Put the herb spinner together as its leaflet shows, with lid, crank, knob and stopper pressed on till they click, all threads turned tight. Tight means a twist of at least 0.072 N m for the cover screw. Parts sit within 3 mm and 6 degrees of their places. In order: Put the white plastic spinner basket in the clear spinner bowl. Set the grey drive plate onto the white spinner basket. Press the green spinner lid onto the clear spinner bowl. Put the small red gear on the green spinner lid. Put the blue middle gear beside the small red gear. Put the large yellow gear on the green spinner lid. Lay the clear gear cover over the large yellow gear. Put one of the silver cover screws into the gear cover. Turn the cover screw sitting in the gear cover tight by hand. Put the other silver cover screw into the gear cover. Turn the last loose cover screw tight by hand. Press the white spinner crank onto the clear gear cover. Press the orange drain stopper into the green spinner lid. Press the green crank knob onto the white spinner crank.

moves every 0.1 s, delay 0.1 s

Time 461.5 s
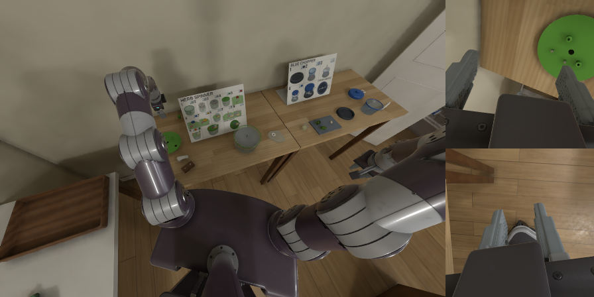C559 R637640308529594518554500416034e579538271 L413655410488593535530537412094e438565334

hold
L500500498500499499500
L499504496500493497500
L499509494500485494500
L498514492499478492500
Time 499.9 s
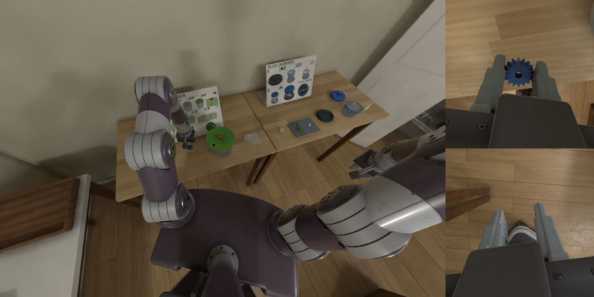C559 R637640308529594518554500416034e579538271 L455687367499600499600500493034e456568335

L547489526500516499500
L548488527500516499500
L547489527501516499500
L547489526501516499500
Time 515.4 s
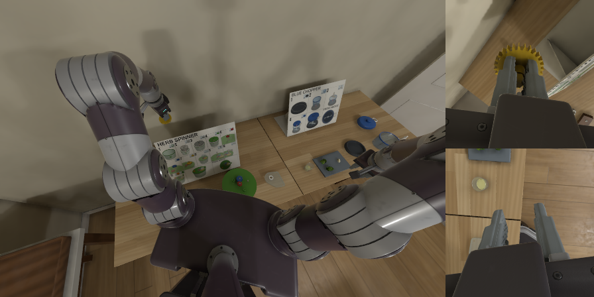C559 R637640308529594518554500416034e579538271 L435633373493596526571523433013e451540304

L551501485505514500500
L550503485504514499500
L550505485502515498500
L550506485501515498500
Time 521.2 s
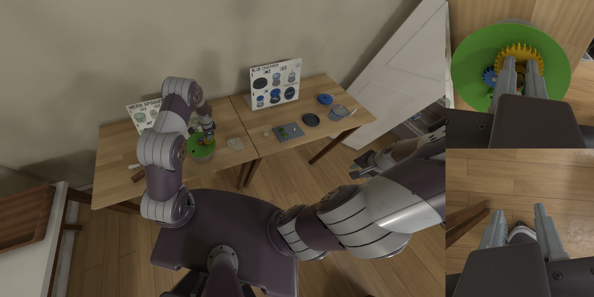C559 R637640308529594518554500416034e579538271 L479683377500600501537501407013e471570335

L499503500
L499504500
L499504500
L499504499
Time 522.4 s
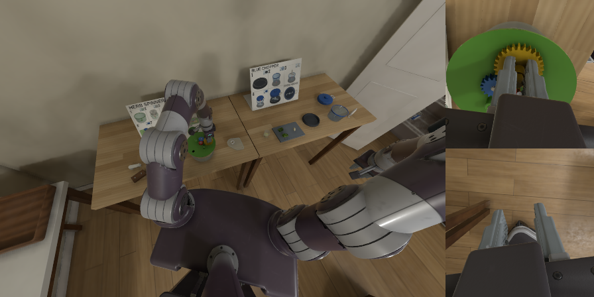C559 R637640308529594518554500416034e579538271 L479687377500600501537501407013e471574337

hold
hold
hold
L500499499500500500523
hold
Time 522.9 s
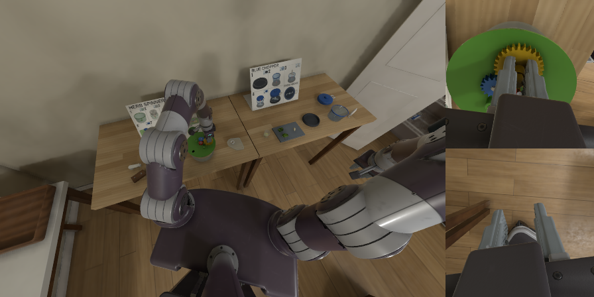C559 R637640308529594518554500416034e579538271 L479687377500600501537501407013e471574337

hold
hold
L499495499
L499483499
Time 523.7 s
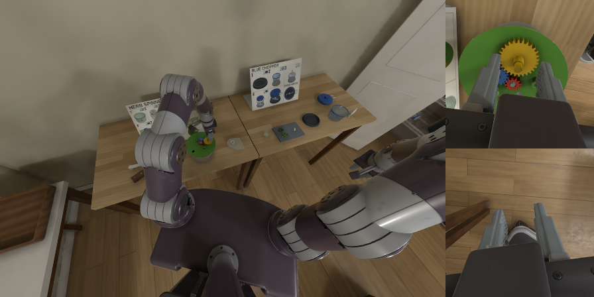C559 R637640308529594518554500416034e579538271 L482677378501600504535504407044e472567333

L539519516511509497500
L542526516507509497500
L543528514502509499500
L542528512495509502500
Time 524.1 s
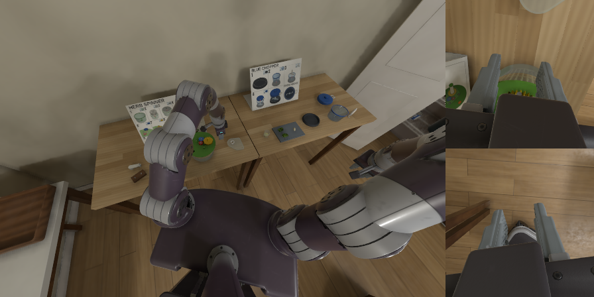C559 R637640308529594518554500416034e579538271 L499685385505599515524513404044e480573335

L537528509490508504500
L528530506491506503500
L518530504494504502500
L508526501
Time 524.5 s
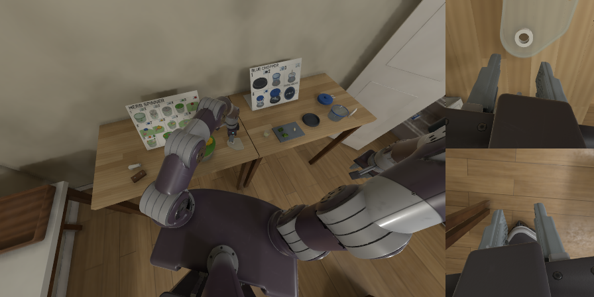C559 R637640308529594518554500416034e579538270 L514698389501600502513502401044e490593340

L502520499
L499510499500500500500
L499502499
hold
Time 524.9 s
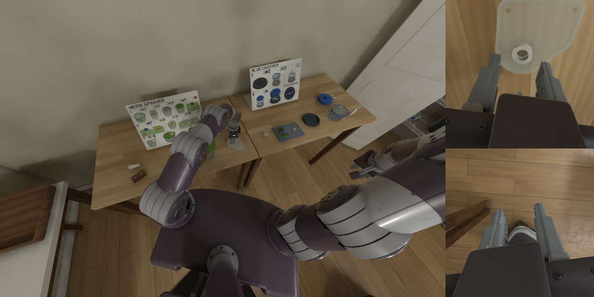C559 R637640307529594518554500416034e579538270 L516705389500600500512500401044e493603342

hold
hold
hold
L497500499
hold
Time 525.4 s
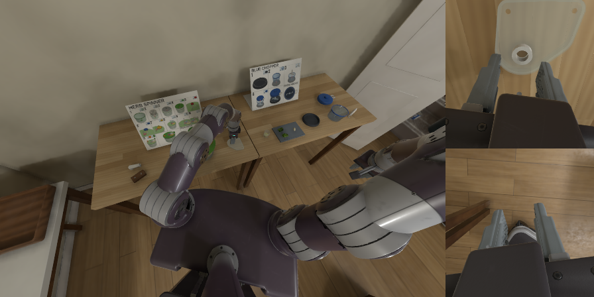C559 R637640308529594518554500416034e579538270 L516705389500600501512501401044e493603342

hold
hold
L502506499500501499500
L505512498
L504514498500501500500
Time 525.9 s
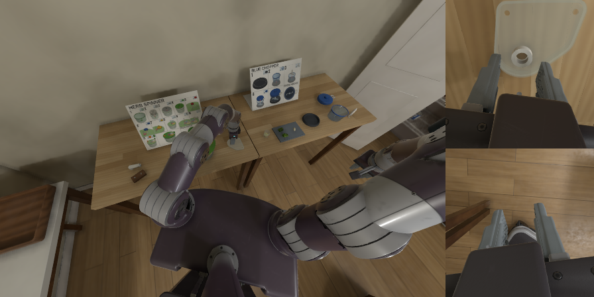C559 R637640308529594518554500416034e579538271 L516708389500600500511500401044e493604342

L501511498
L499506499
hold
hold
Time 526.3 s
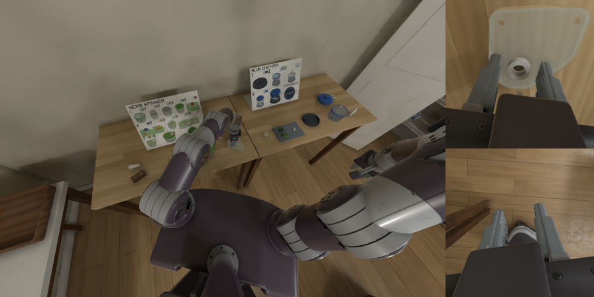C559 R637640308529594518554500416034e579538270 L517712389500600500510500401044e493609342

L499499499500500500460
L499499499500500500460
L499499499500500500474
hold
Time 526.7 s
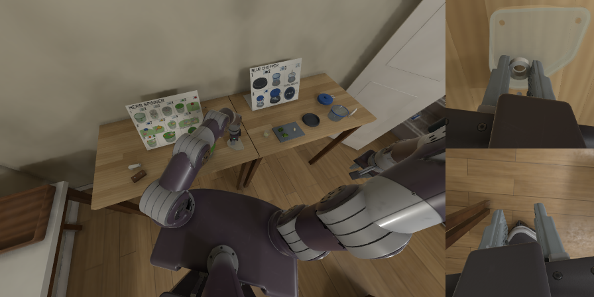C559 R637640308529594518554500416034e579538270 L517712389500600500510500401025e493609342

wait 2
L498487500501499500500
L498475500501497499500
L495470499501489499500
L492472498502481498500
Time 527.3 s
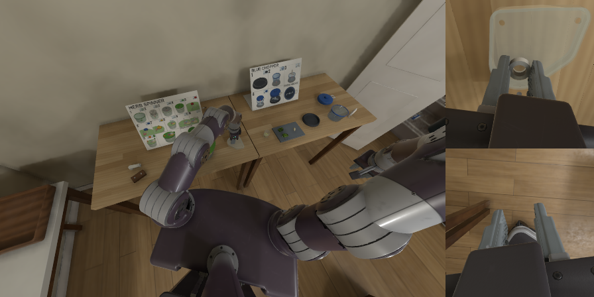C559 R637640307529594518554500416034e579538270 L517707389501600501513501401025e493603341

L489475498503475497500
L488478497504471497500
L487480497504470496500
L487480498503470496500
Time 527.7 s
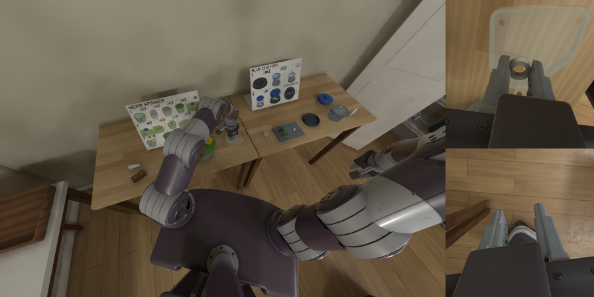C559 R637640308529594518554500416034e579538270 L513696388503600507548505412025e490590340

L487479498503469495500
L488480498503469495500
L487480498503469494500
L487481498502470493500
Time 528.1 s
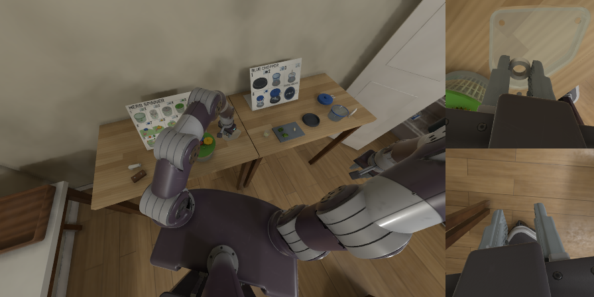C559 R637640308529594518554500416034e579538271 L508687388506599515583503444025e486579336

L487481497502470493500
L488482498502470494500
L487484497500470493500
L487486497500470493500
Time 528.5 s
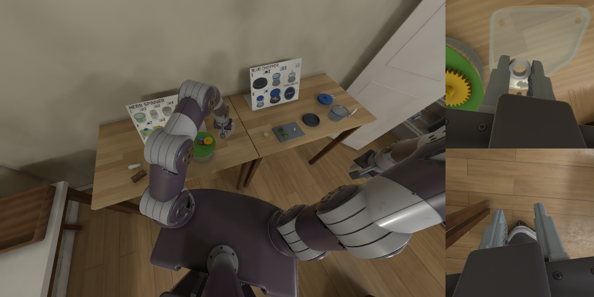C559 R637640308529594518554500416034e579538271 L503679387508597522599495488025e482571333

L488487496499470493500
L488488496498470493500
L487489496498470494500
L487491495497470494500
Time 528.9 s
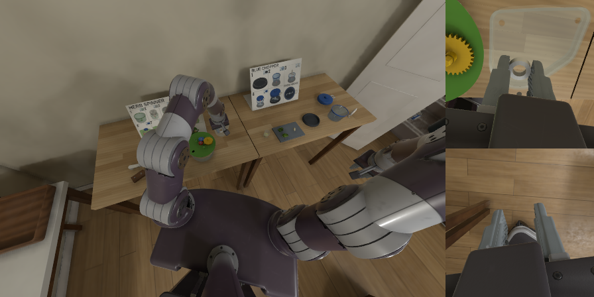C559 R637640308529594518554500416034e579538271 L498674386508597524595485528025e478565330

L488493494496470494500
L488494495496471495500
L488496495495470495500
L488497494494470495500
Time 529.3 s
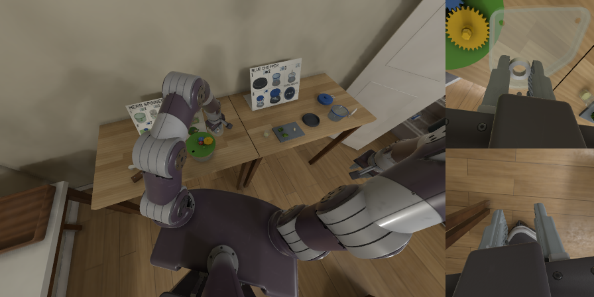C559 R637640308529594518554500416034e579538271 L493671384507597522571480568025e476562328

L487498493494470496500
L488498493494470497500
L488498493494470498500
L488499494494470498500
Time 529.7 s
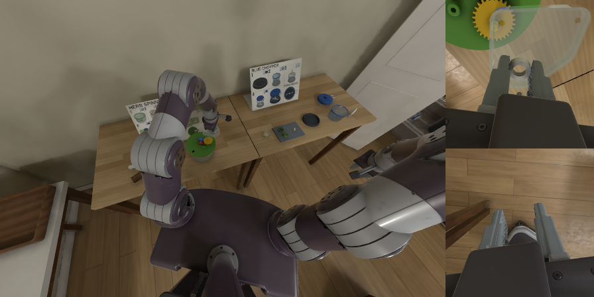C559 R637640308529594518554500416034e579538271 L487670381504599515525484596025e473561328

L488499494494469498500
L488499493495469499500
L488499493495470500500
L489500493495471500500
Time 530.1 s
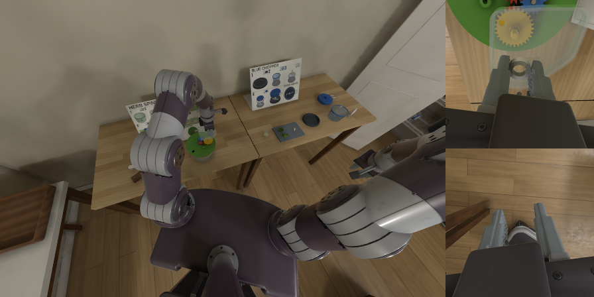C559 R637640308529594518554500416034e579538271 L483670379502600508483492598025e471561329

L491506495496477500500
L494513496497485500500
L496518497499492500500
L498518498500496500500
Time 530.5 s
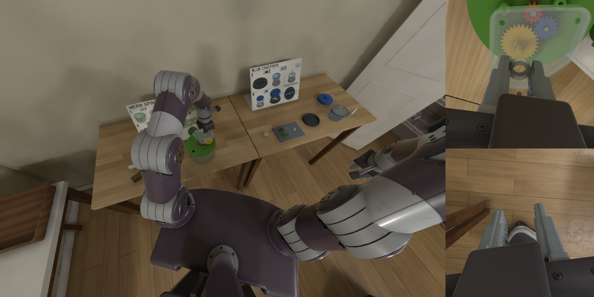C559 R637640308529594518554500416034e579538271 L479673377500600501445500584025e470564332

L499511499
hold
hold
hold
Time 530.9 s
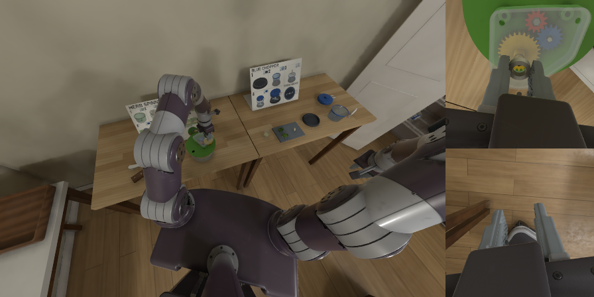C559 R637640308529594518554500416034e579538270 L478678377500600501442500582025e470567333

hold
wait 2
L500499499
hold
hold
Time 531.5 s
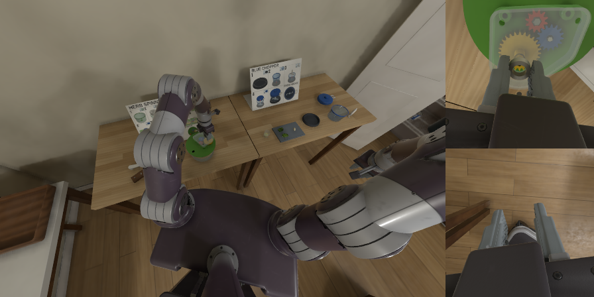C559 R637640308529594518554500416034e579538271 L478678377500600501442500582025e470567333

hold
L499501500
L500503500
L500504499
L499504499
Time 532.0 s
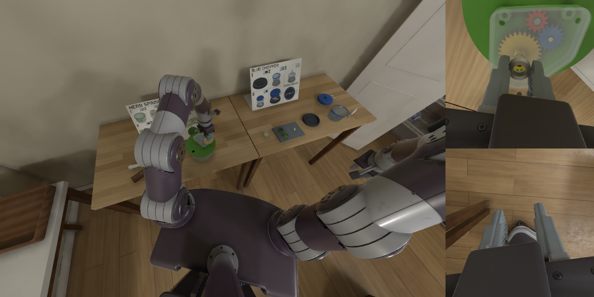C559 R637640308529594518554500416034e579538271 L479679377500600501442500582025e470568334

L499504499
L499504499
L499504499
L499504499
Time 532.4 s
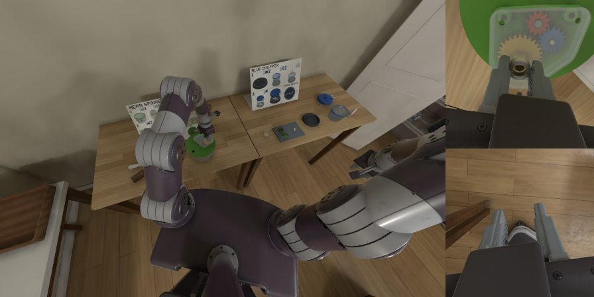C559 R637640308529594518554500416034e579538271 L479682377500600501442500582025e470569335

L499505499
L500505499
L500504500
L499504500
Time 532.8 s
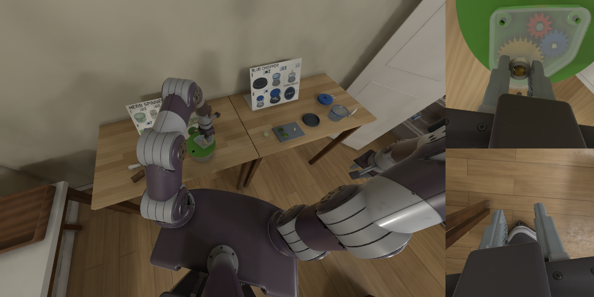C559 R637640308529594518554500416034e579538271 L479684377500600501442500582025e471571336

L499504499
L499504498
L499503498
L499501499
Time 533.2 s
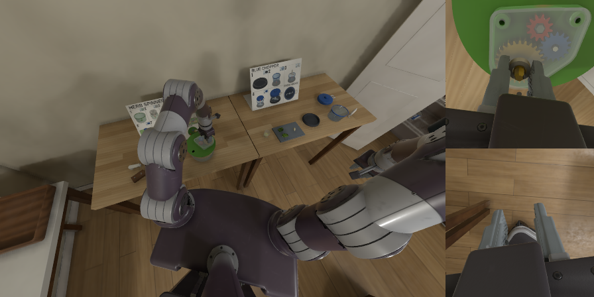C559 R637640308529594518554500416034e579538271 L479686377500600501442499582025e471573336

hold
hold
L499499499
hold
hold
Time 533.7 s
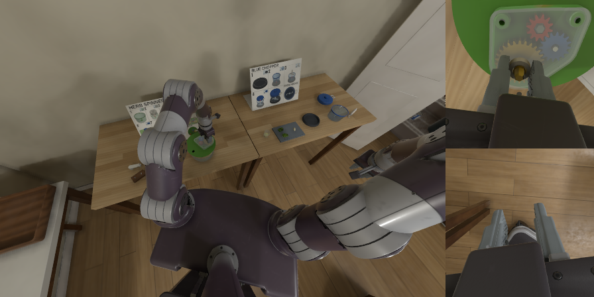C559 R637640308529594518554500416034e579538271 L479686377500600501442500582025e471573336

hold
L499500499500500500519
hold
hold
hold
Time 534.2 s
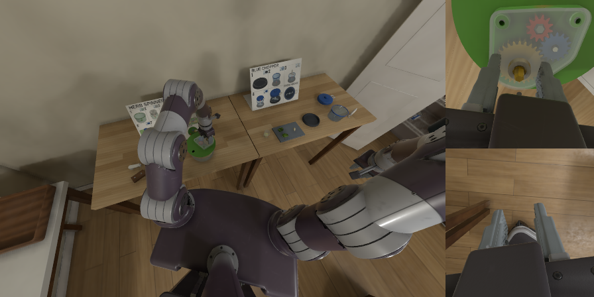C559 R637640308529594518554500416034e579538271 L479686377500600501442500582044e471573337

L499494499
L500484499
L497476497500499500480
L489473495500496500500
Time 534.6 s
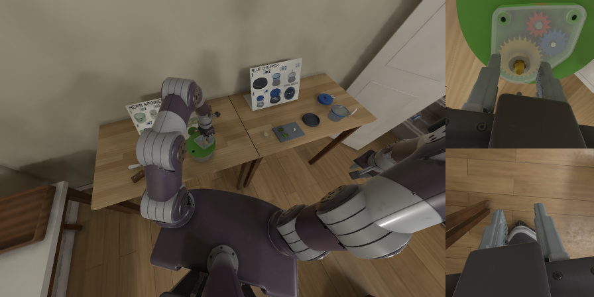C559 R637640308529594518554500416034e579538270 L479682377500600501442500582041e471571335

L479479490500493500500
L466493485500489500500
L457505481501486500500
L453510480501485500500
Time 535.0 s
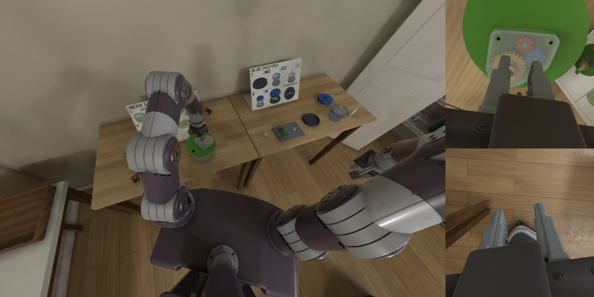C559 R637640308529594518554500416034e579538271 L467676372500600502432499573024e465563331

L452511479501485501500
L453511478500485501500
L453511478500484501500
L453512479500484501500
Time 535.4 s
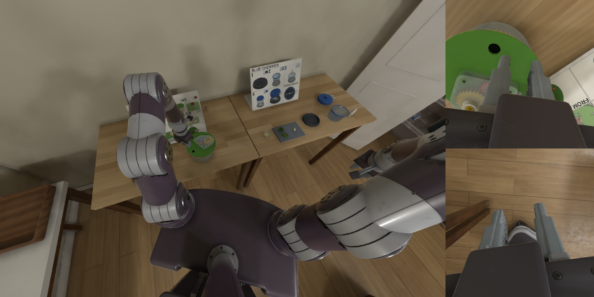C559 R637640308529594518554500416034e579538271 L447681363500600503417499555024e453563329

L453512478500484501500
L453511478500484501500
L453511478500484501500
L453511478500484501500
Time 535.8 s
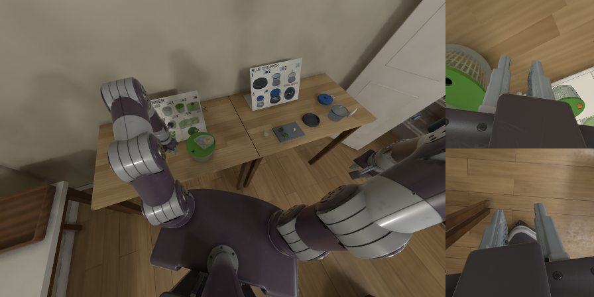C559 R637640308529594518554500416034e579538271 L426686354500600503406499533024e439565326

L453512479500484501500
L453512479499484501500
L453511478499484500500
L453511479499484500500
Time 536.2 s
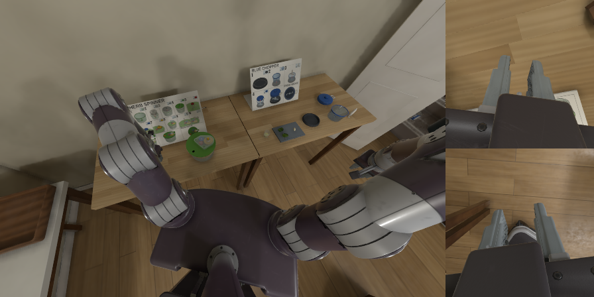C559 R637640308529594518554500416034e579538271 L406691345499600502400499509024e424570322

L453512478499484501500
L453512479499484501500
L458513481499486501500
L469518485500490501500
